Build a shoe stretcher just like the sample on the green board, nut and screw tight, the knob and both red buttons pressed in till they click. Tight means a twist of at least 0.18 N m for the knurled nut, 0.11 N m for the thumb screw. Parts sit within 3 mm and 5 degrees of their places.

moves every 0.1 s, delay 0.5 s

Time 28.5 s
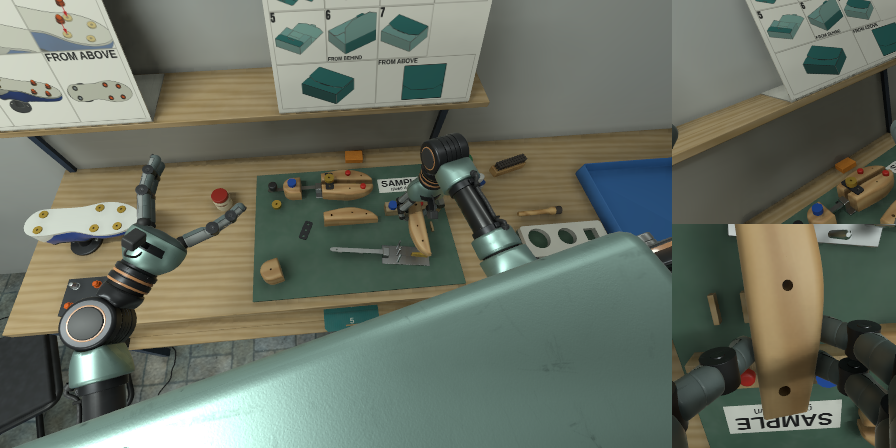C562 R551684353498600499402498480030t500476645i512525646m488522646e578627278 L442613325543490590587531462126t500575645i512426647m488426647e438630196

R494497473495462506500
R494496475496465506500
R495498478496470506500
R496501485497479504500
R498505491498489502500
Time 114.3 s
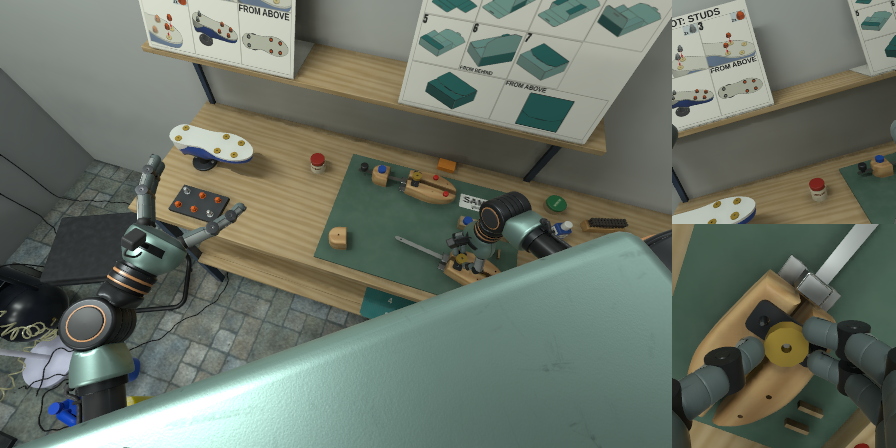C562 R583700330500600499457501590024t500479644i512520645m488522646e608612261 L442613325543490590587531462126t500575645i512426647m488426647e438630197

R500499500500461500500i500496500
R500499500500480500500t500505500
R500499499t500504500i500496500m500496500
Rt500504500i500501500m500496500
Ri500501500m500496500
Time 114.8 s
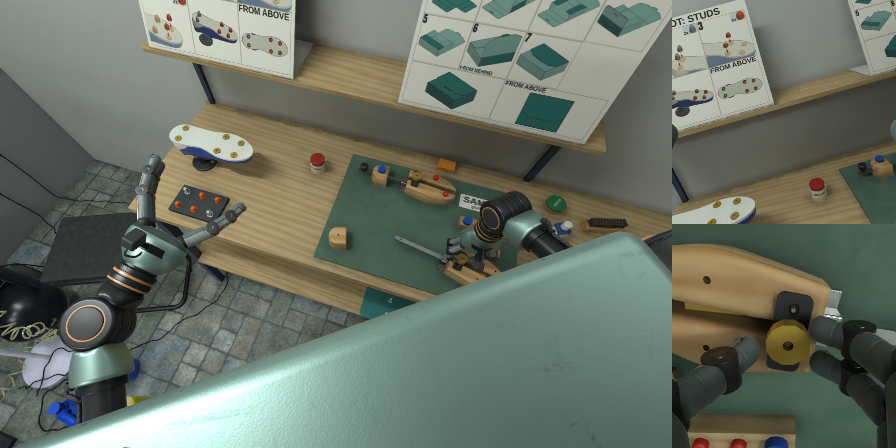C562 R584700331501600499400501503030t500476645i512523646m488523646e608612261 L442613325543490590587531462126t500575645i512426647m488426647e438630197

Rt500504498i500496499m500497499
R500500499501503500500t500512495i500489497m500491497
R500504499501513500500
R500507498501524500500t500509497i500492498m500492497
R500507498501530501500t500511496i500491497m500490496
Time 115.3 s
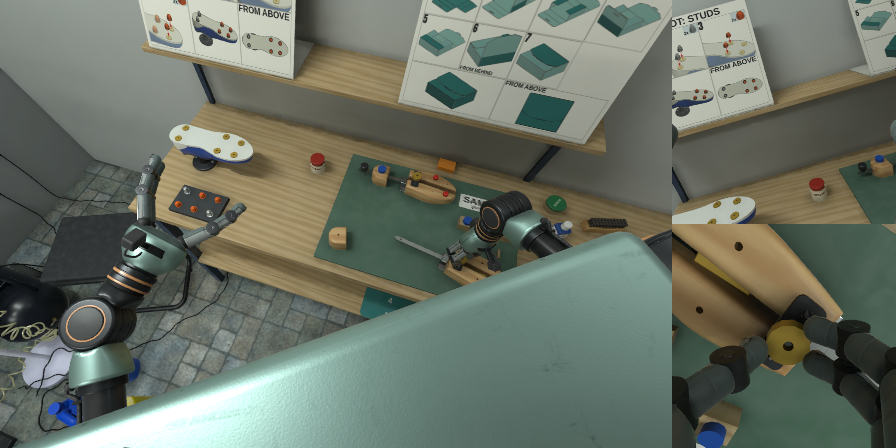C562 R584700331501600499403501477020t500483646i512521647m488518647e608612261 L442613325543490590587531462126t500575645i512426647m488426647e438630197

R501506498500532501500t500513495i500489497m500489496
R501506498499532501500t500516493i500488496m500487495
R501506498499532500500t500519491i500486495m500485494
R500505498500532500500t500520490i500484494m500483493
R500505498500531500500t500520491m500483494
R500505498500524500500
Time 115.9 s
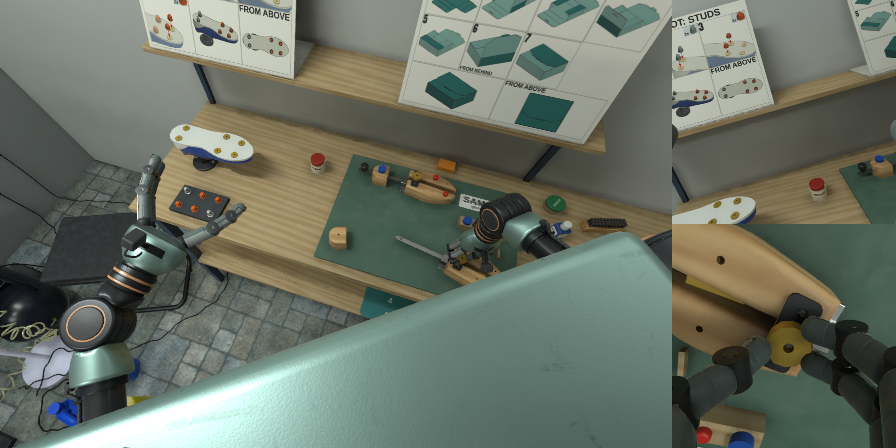C562 R584701331500600501400500510017t500484644i512518646m488517646e609612262 L442613325543489590587531462126t500575645i512426647m488426647e438630197

R501500500500494500500
hold
Rt500517492
Ri500486495m500487495
hold
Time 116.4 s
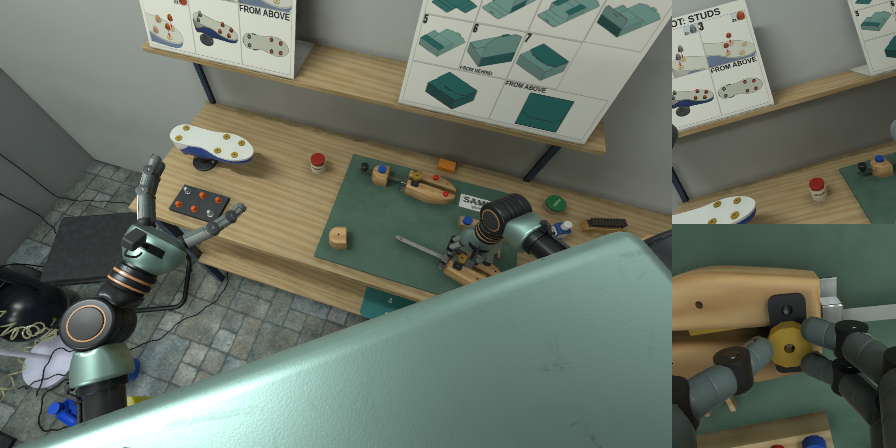C562 R584701331501600500419500558016t500485644i512518646m488518646e609613261 L442613325543489590587531462126t500575645i512426647m488426647e438630197

hold
R501503500499501501500t500513494i500487495
R501502500t500512495m500488496
Rt500505498i500493498m500494498
Rt500493502i500502500m500503500
Rt500486503i500508501m500509501
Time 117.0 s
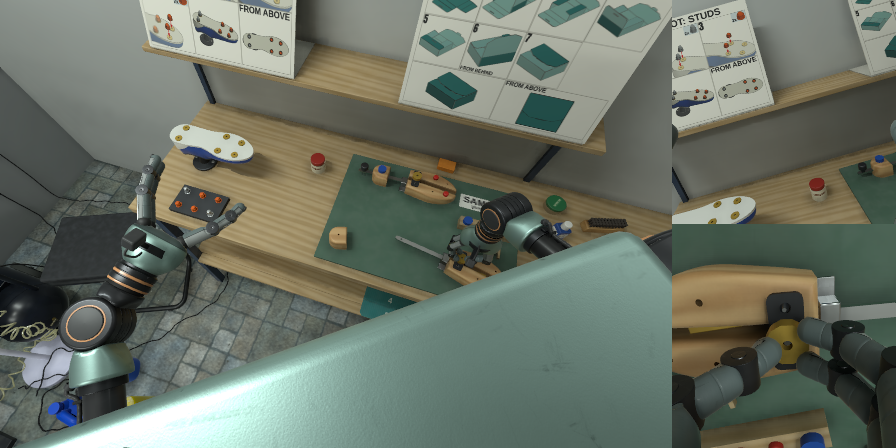C562 R584700331501600501413500550008t500490642i512516645m488515645e609612261 L442613325543489590587531462126t500575645i512426647m488426647e438630197

Rt500484503i500509501m500510501
Rt500482504i500509502m500509502
Rt500483504i500504501m500504501
R500500499t500496501i500501500m500501500
Rt500502500
hold
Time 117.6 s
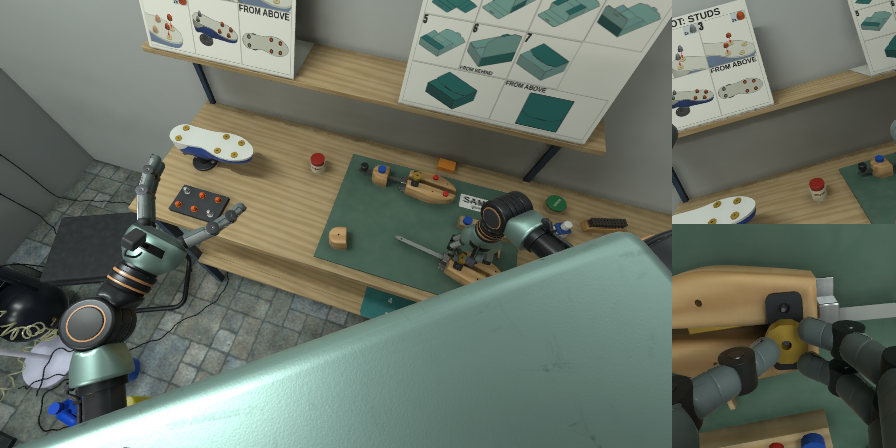C562 R584700331500600500414500550012t500488642i512517645m488517645e609612261 L442613325543489590587531462126t500575645i512426647m488426647e438630197

Rt500503499
hold
hold
R500498499t500505500i500495500m500496500
R499497499i500496500
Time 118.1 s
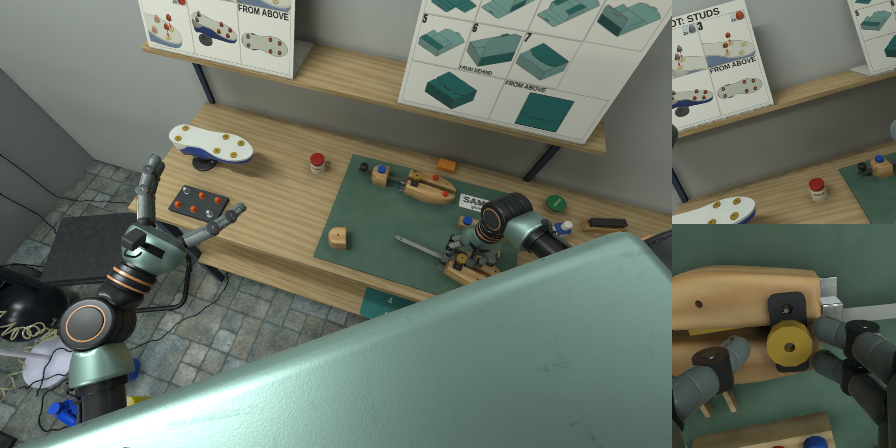C562 R584701330500600500414500551035t500472646i512524647m488524646e608612261 L442613325543490590587531462126t500575645i512426647m488426647e438630196

Rt500506499i500495499m500496499
R499500499t500502500i500497500m500498500
R500504499501502500500t500504500i500496500m500496500
R500507499501504500500
R500505499500506500500t500504500i500501500m500496500
R499501499500508500500t500502500i500498500m500499500
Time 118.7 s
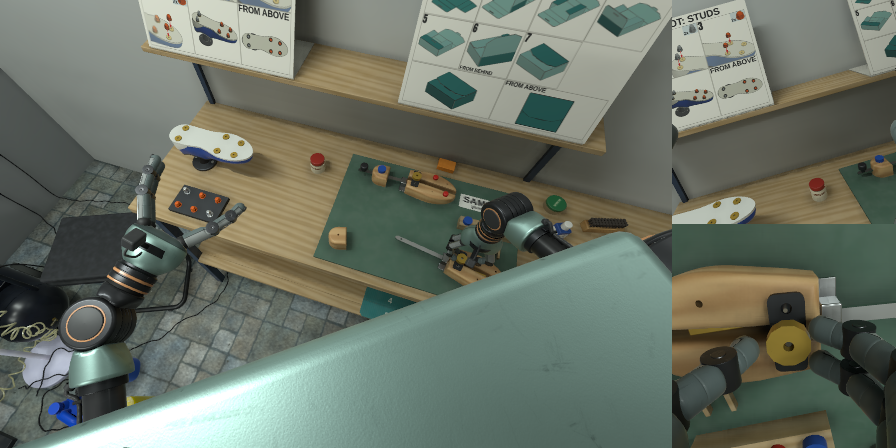C562 R584700330500600500414500551026t500478645i512521646m488521646e609612261 L442613325543490590587531462126t500575645i512426647m488426647e438630197

R500500499500509500500t500511496i500491497m500493498
R499500499500508500500t500518492i500484494m500487495
R499500499500505500500t500516493i500487495m500489496
Rt500517493i500486495m500488496
Rt500519491i500484494m500486495
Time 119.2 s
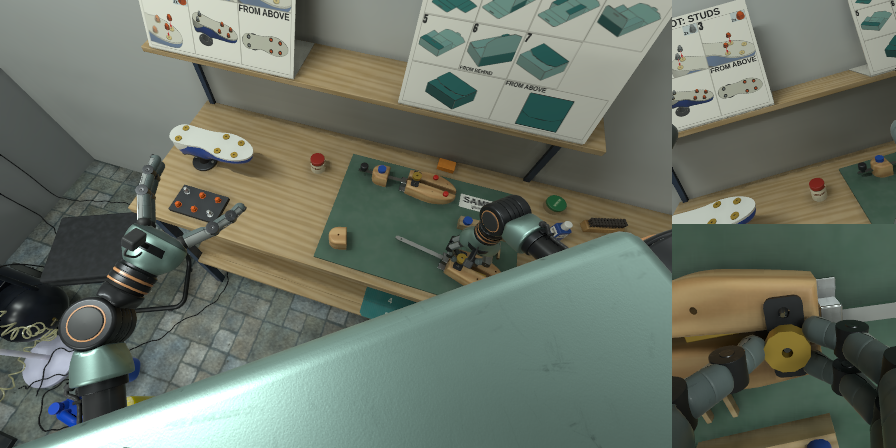C562 R584702330500600500417500556021t500481646i512520647m488518646e608613261 L442613325543490590587531462126t500575645i512426647m488426647e438630197

Rt500521490i500482493m500485494
hold
Rm500485494
hold
hold
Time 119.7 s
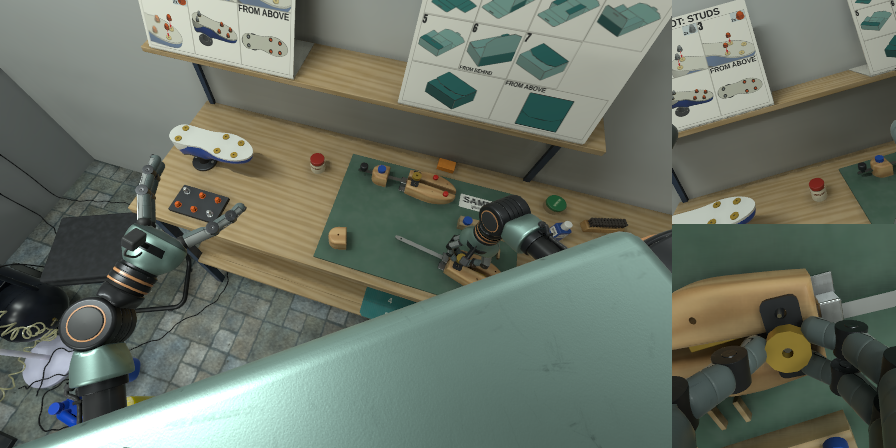C562 R584702330500600500422500563017t500483645i512518646m488517646e607613261 L442613325543490590587531462126t500575645i512426647m488426647e438630197

R500500499500505500500
R500501499500508500500
R499501499500510500500
R499501499500511500500
R500500499500510500500
R500500500500508500500
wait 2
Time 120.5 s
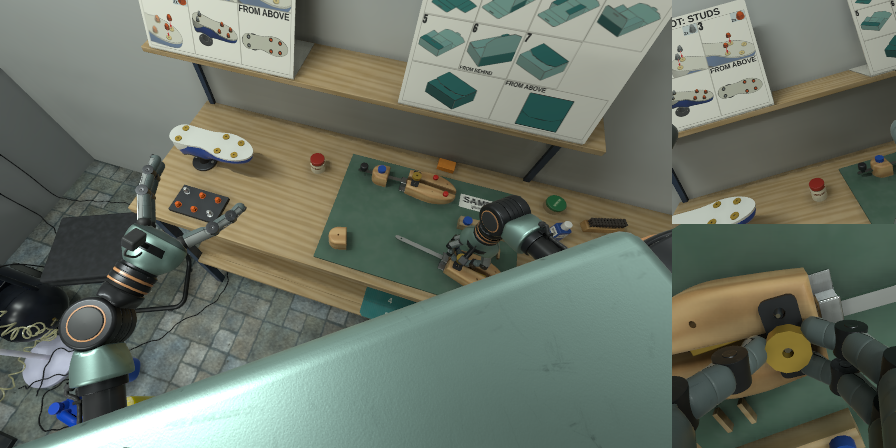C562 R584702330500600500428500569017t500483645i512518646m488517646e607613261 L442613325543490590587531462126t500575645i512426647m488426647e438630197

hold
hold
hold
R500499500500498499500
R500497501500495499500t500516493i500487495m500488496
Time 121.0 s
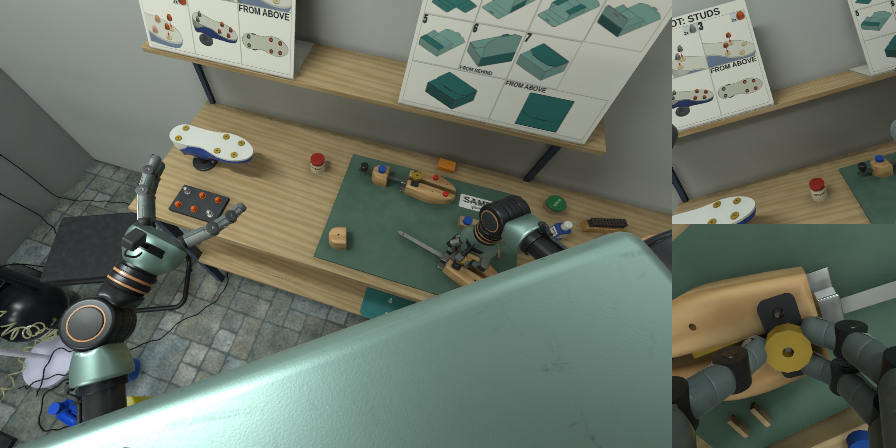C562 R584702330500600500435500576017t500483645i512518646m488517646e607613261 L442613325543490590587531462126t500575645i512426647m488426647e438630197

Rt500505498i500495499m500496499
R501497501500498500500t500499500i500501500m500501500
R500498500t500498500i500502500m500502500
Rt500497500i500503500m500504500
Rt500497500i500503500m500504500
Rt500497500i500503500
Rt500497500i500502500m500503500
hold
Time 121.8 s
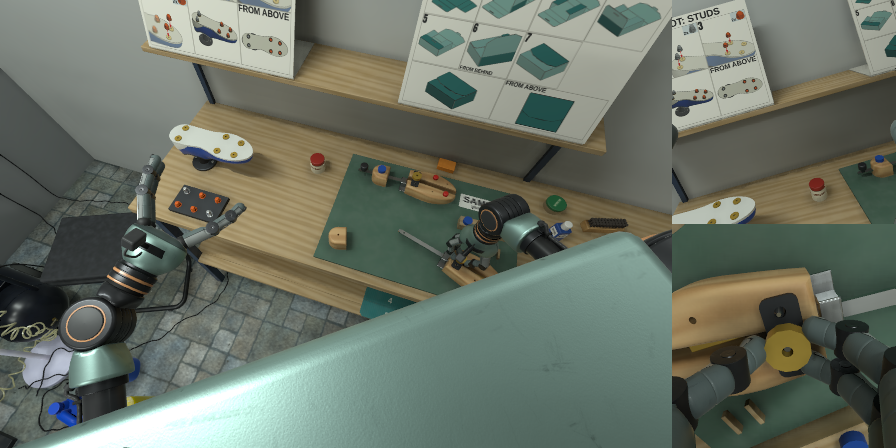C562 R584702331500600500431500573020t500481645i512520647m488518646e607613261 L442613325543490590587531462126t500575645i512426647m488426647e438630196

Rt500498500m500502500
hold
hold
R500494498501495500500t500499500
R499489499502489501500t500495500i500505500m500505500
R493485500503480502500t500487500i500513500m500513500
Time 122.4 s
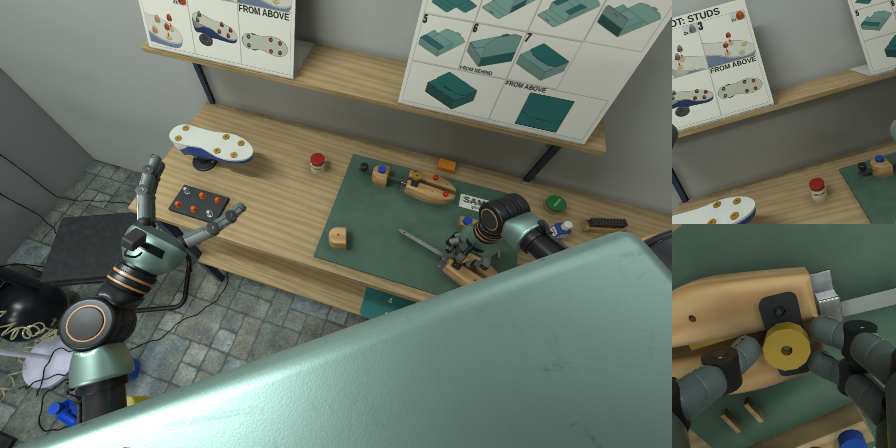C562 R584702331500600500431500573030t500476645i512523647m488523646e607613261 L442613325543490590587531462126t500575645i512426647m488426647e438630196

R485483502505472502500t500479500i500521500m500521500
R471486505507466501500
R459492508509465499500
R452495509509465498500t500496500
R452495509509465497500
R451495510510464496500
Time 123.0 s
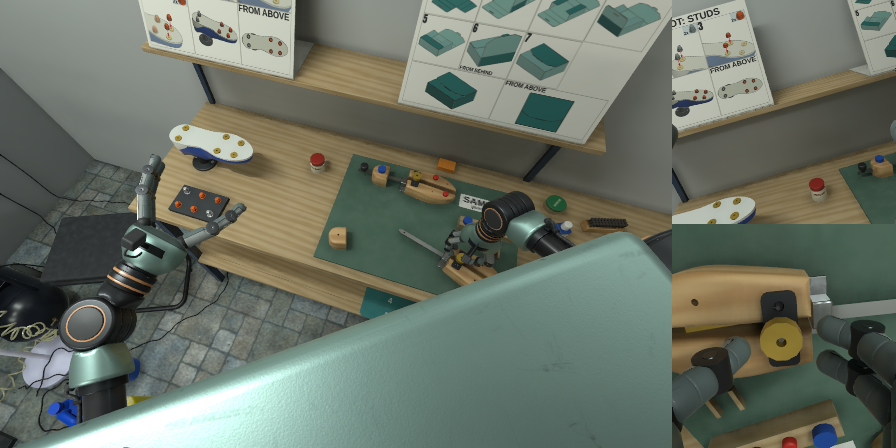C562 R581697331498600504415496552052t500465645i512534647m488534646e611610260 L442613325543490590587531462126t500575645i512426647m488426647e438630196

R452497509510464496500
R453497509509464497500
R454497509507464497500
R453498510507464497500
R454499510507465498500
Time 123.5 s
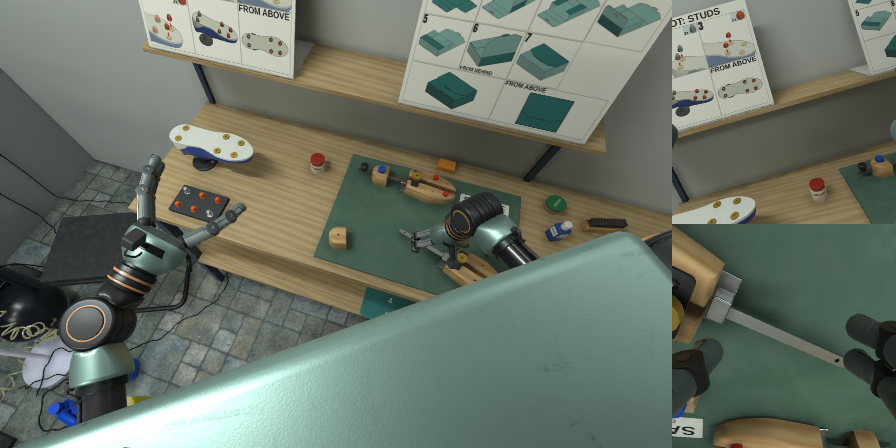C562 R561694336495599516400495497074t500454645i512545647m488545646e599620256 L442613325543490590587531462126t500575645i512426647m488426647e438630197

R453500510508464499500
R454500510507464500500
R454500510508464500500
R455501510509466500500
R461505508508470500500
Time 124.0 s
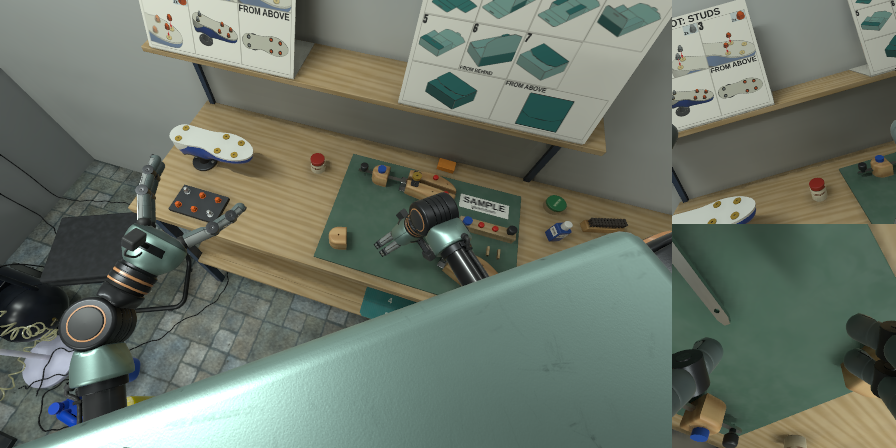C562 R536693342487596524422505438074t500454645i512545647m488545646e575630253 L442613325543490590587531462126t500575645i512426647m488426647e438630197

R469508506507477501500
R483512503504486501500
R494513500
R500508499501499500500
hold
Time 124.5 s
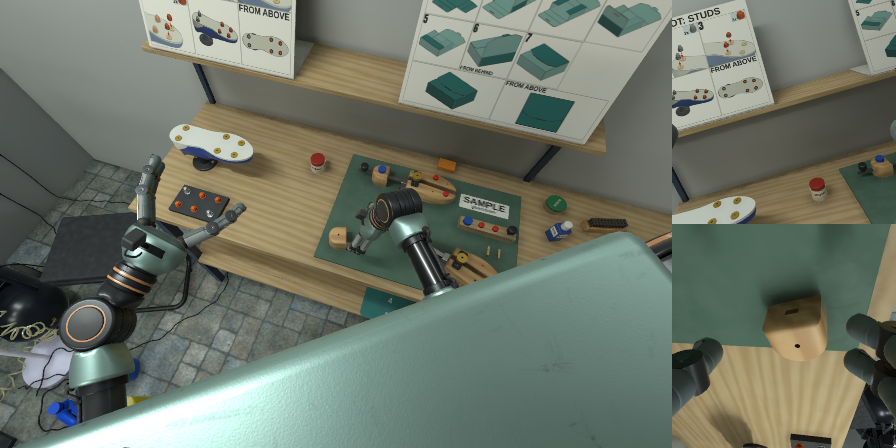C562 R511694347471593524476517404074t500454645i512545647m488545646e554633258 L442613325543490590587531462126t500575645i512426647m488426647e438630196

hold
hold
R498506502
R496513504
R496520504
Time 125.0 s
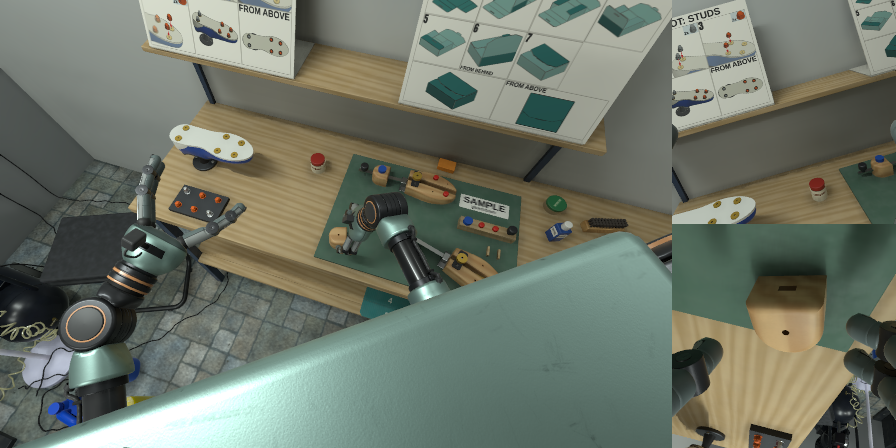C562 R506699348467591524488521403074t500454645i512545647m488545646e551633260 L442613325543490590587531462126t500575645i512426647m488426647e438629196

R498521503
R499519501
R500514499
R501507499
R501502499
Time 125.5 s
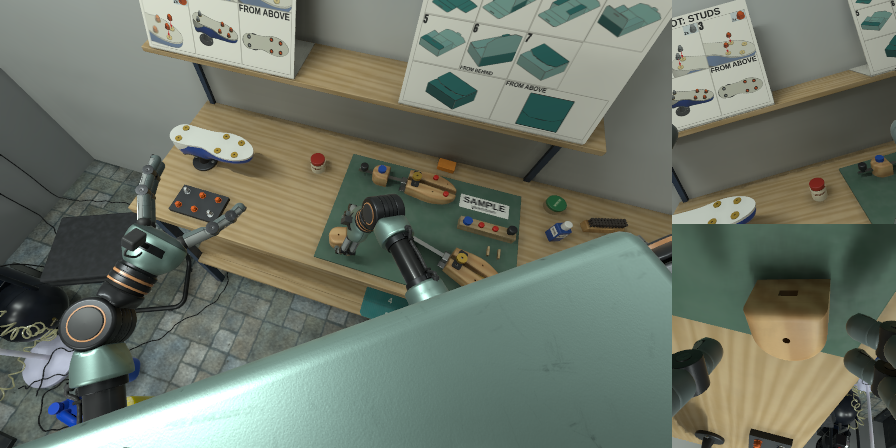C562 R504704349467591524488521403074t500454645i512545647m488545646e550633263 L442613325543490590587531462126t500575645i512426647m488426647e438630196

hold
R500499499t500505500i500496500m500495500
Rt500512500i500488500m500488500
Rt500512500i500488500m500488500
Rt500512500i500488500m500488500
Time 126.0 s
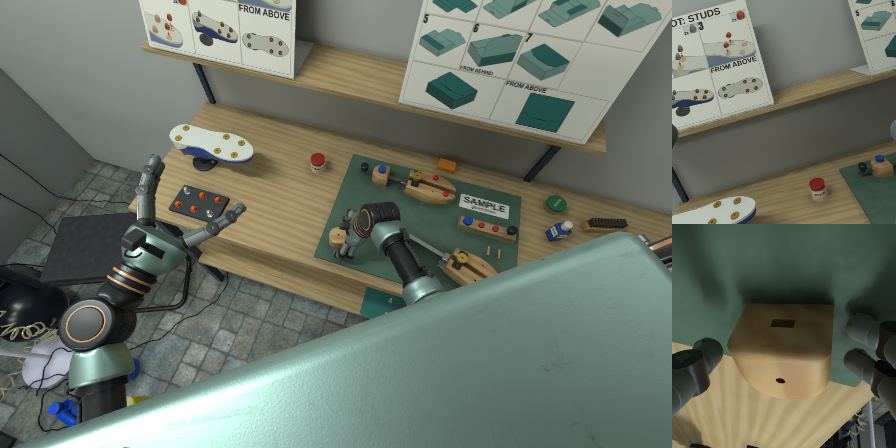C562 R504710350467591524488521403074t500454645i512545647m488545646e549633265 L443613325543489590587531462126t500575645i512426647m488426647e438629196

Rt500502500i500499500m500499500
Rt500510498i500493499m500493499
Rt500520495i500486497m500486497
Rt500524493i500482496m500482496
Ri500482496
Rt500524493i500479495m500480496
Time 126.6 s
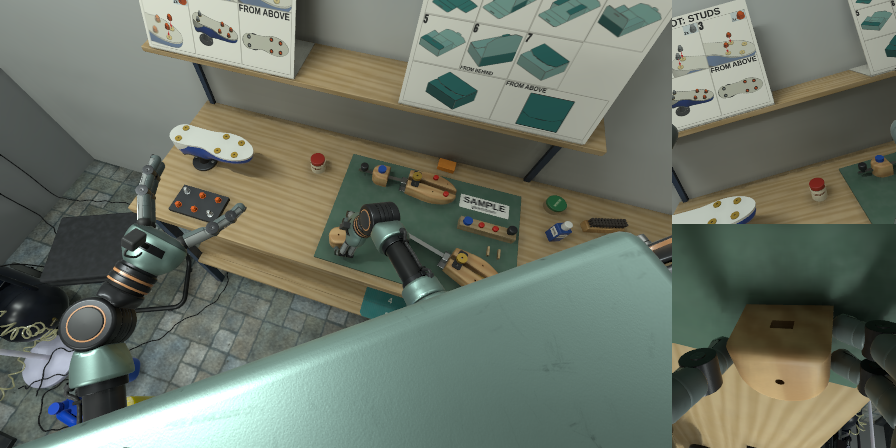C562 R504710350467591524488521403054t500464646i512535647m488535647e549633265 L442613325543490590587531462126t500575645i512426647m488426647e438630196

hold
hold
R501493499500502500500
R503488500499504500500
R515486503499510500500
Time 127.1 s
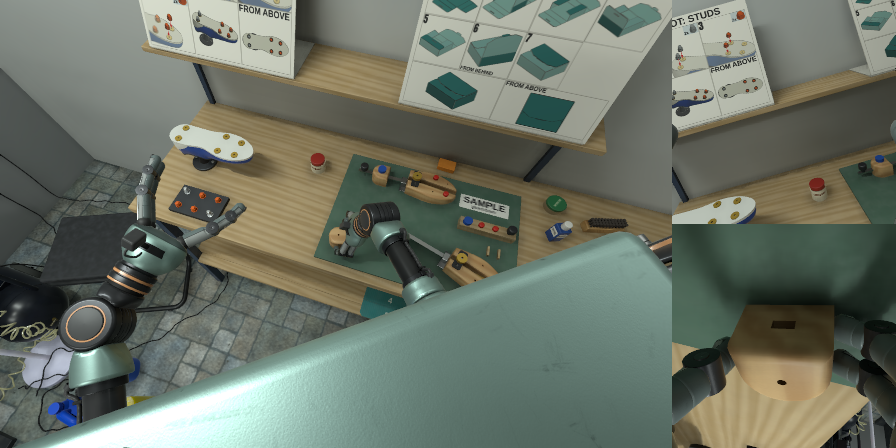C562 R504710350467591524488521403052t500466645i512535647m488535646e549633265 L442613325543490590587531462126t500575645i512426647m488426647e438629196

R531489507499515499500
R546493511499519500500
R553496514499521501500
R555498514499521501500
R552499513500520501500
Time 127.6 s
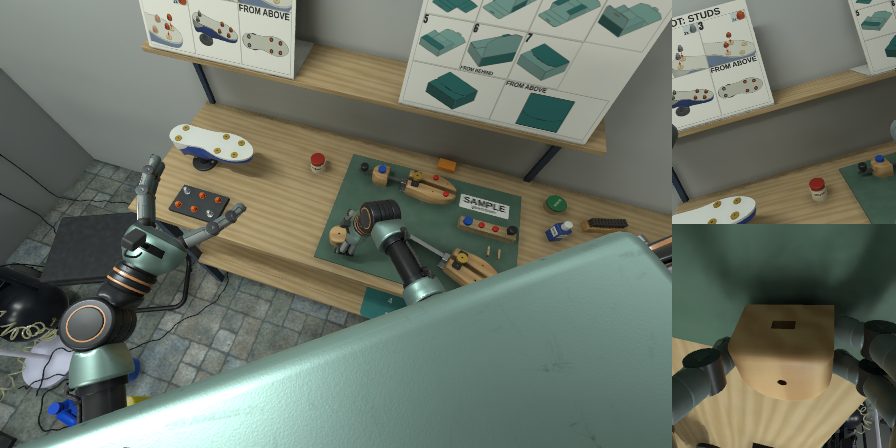C562 R506707350469592525482520404051t500466645i512535646m488534646e551633263 L443613325543489590587531462126t500575645i512426647m488426647e438630196

R545503511500518500500
R535507508500514500500
R520510504501508500500
R507510501
R500507499
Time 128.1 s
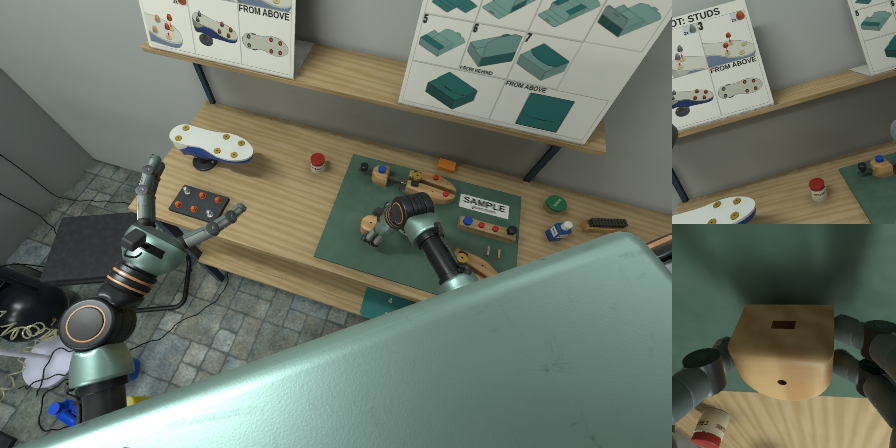C562 R532705358479592533449518416051t500466645i512535646m488534646e567632265 L442613325543490590587531462126t500575645i512426647m488426647e438629196

hold
hold
hold
R502500498500500501500
R503501496500500502500
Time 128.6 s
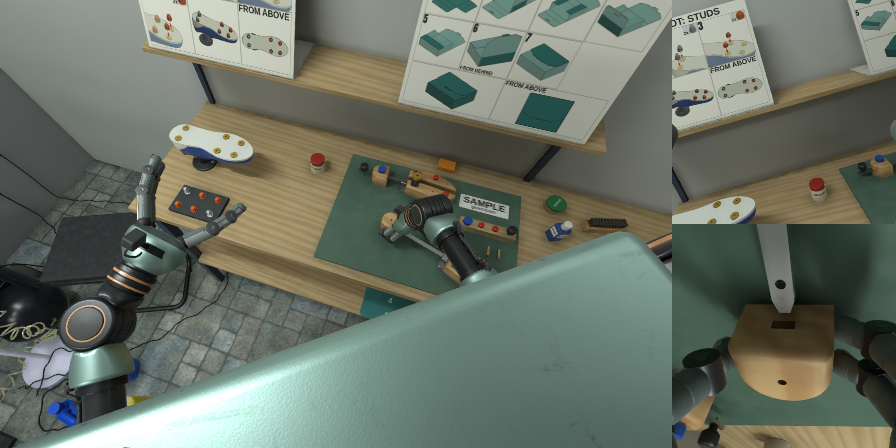C562 R542710360483592536438518424051t500466645i512535646m488534646e572631266 L442613325543490590587531462126t500575645i512426647m488426647e438630196

R506501494
R507500493
R508500493
R508499494
hold
hold
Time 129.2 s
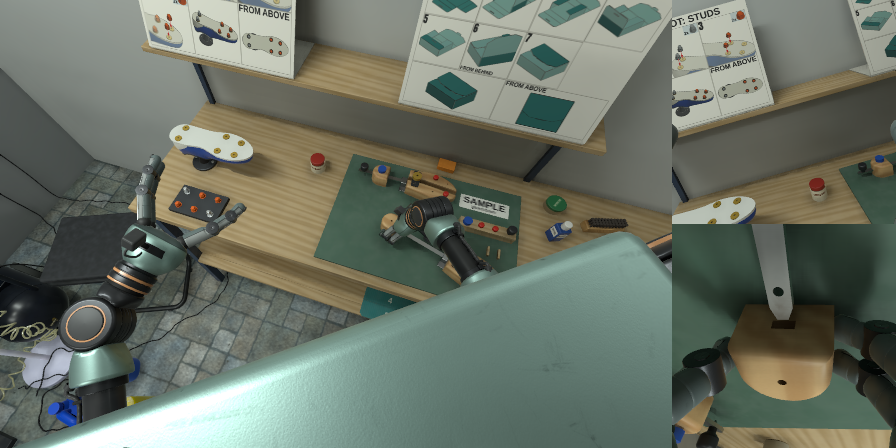C562 R542711359482592536438517424051t500466645i512535646m488534646e574631266 L442613325543490590587531462126t500575645i512426647m488426647e438629196

hold
R505499496
R510498493
R515498490
R516498489
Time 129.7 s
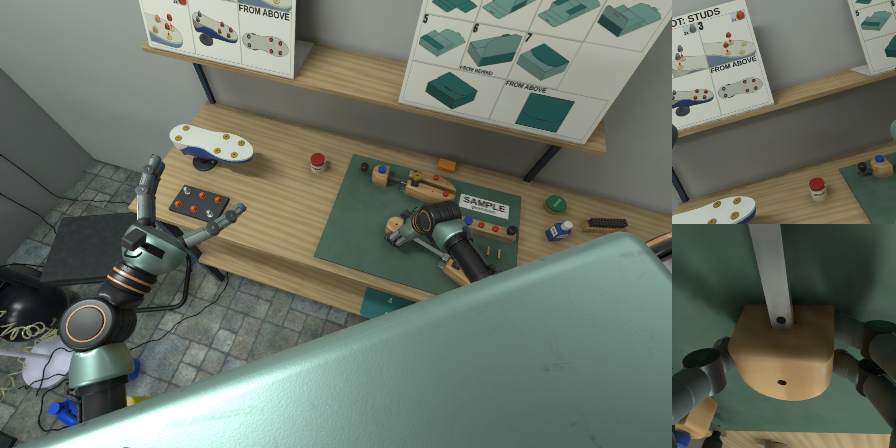C562 R545711357482592536438517424051t500466645i512535646m488534646e576630264 L442613325543490590587531462126t500575645i512426647m488426647e438630197

R516499488500500501500
R516499488
R516499488
R516499487
R516499488500499500500
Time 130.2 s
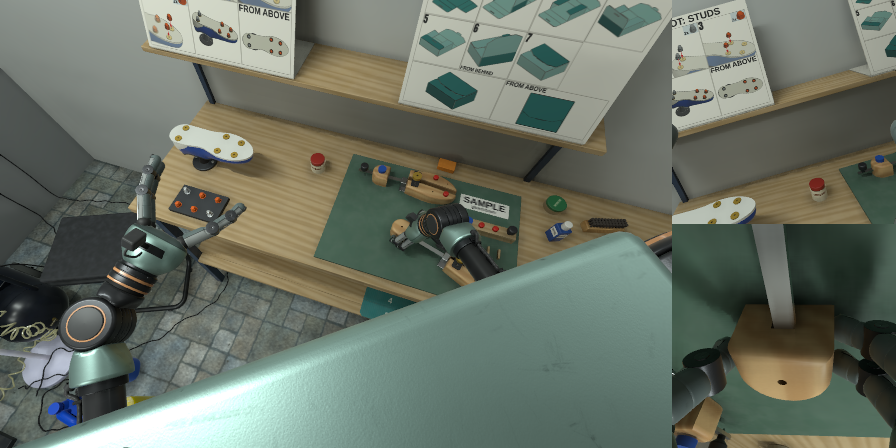C562 R550710354482592536438517424051t500466645i512535646m488534646e580629262 L442613325543490590587531462126t500575645i512426647m488426647e438630196

R516499488
R514500489
R510499491
R506499495
hold
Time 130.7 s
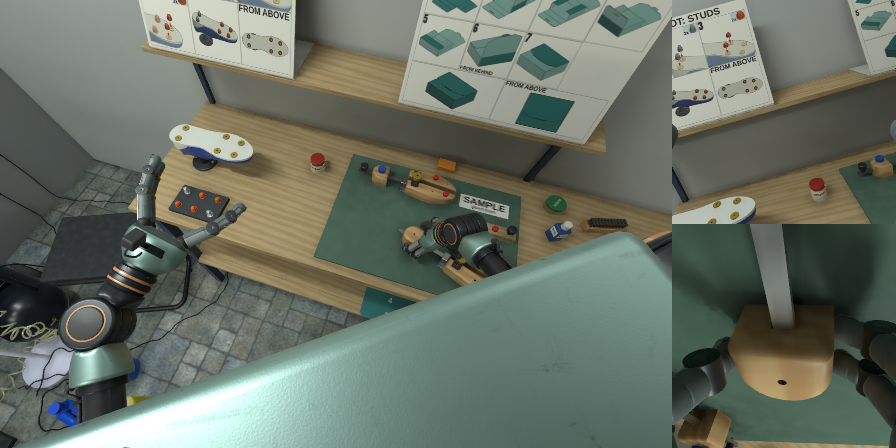C562 R559710348481591536438517423051t500466645i512535646m488534646e590625257 L442613325543490590587531462126t500575645i512426647m488426647e438630196

hold
hold
R500498500t500512498i500489498m500489498
R501496500t500499500i500499500m500499500
R501489500t500498500i500501500m500501500
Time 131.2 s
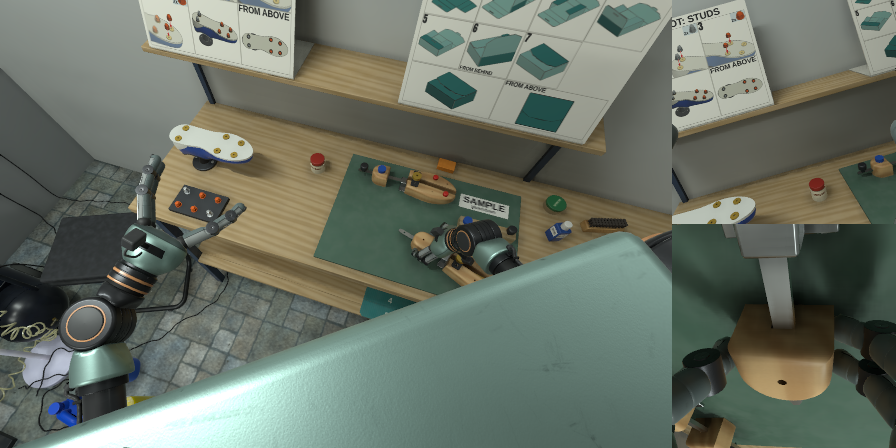C562 R563711345481591535438517423051t500466645i512535646m488534646e594623255 L442613325543490590587531462126t500575645i512426647m488426647e438630197

R501481500499501500500t500498500i500503500m500503500
R501467500t500497500i500504500m500504500
R501456500498501499500t500495500i500506500m500506500
R508450504496502497500t500495500i500504500m500504500
R518455510494504495500t500505500i500495500m500495500
R534469520491507492500t500505500i500489500m500492500
